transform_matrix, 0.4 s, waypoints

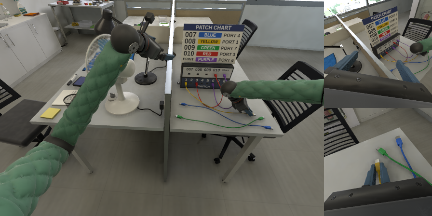R 722 -534 18, -21 -71 -67, -96 28 0, 13. L 774 -32 375, 72 -56 -42, -70 -62 -36, 110. Base. Camera 146 -7 626, 72 -3 -69, -4 -100 0
right matrix: -0.184 -0.961 -0.208 0.722 -0.645 0.278 -0.712 -0.534 0.742 0.003 -0.670 0.018; gripper: 0.013
left matrix: 0.058 -0.696 0.716 0.774 -0.545 -0.623 -0.561 -0.032 0.837 -0.357 -0.415 0.375; gripper: 0.110
base: 0.000 0.000 0.000

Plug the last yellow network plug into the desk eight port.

right matrix: 0.020 -1.000 0.018 0.746 -0.670 -0.027 -0.742 -0.486 0.742 0.003 -0.670 0.106; gripper: 0.000
left matrix: 0.058 -0.696 0.716 0.774 -0.545 -0.623 -0.561 -0.032 0.837 -0.358 -0.415 0.375
